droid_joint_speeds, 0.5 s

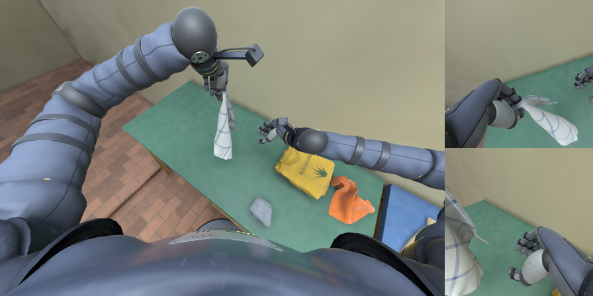R joints 65 62 -92 125 23 -45 112, 492 -134 1035, 11 56 -82, 98 -19 0, 34, tips 15 22 124, 21 72 125, 4 71 125, -12 72 122, -28 74 109. L joints 80 24 -63 115 54 -103 66, 503 31 1223, 0 0 -100, -98 17 0, 0, tips 15 -46 122, 21 -58 125, 4 -55 124, -13 -53 122, -28 -55 109. Torso joints 832. Base. Head 3 58. Camera 120 4 1529, 53 3 -85, 5 -100 0

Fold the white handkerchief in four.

[0.21, -0.35, -0.14, -0.47, 0.41, 0.36, -0.47, 0.66, 0.000, -0.001, 0.000, 0.000, 0.000, 0.000, 0.000, 0.000, 0.000, 0.000, -0.002, 0.000, 0.002, 0.000, 0.000, 0.00, 0.00, 0.01, 0.00, 0.01, 0.01, 0.00, 1.00, 0.000, 0.000, 0.000, 0.000, 0.000, 0.000, 0.000, 0.000, 0.000, 0.000, 0.000, 0.000, 0.000, 0.000, 0.000, -0.003, 0.000, 0.000, 0.000, 0.00, 0.00]
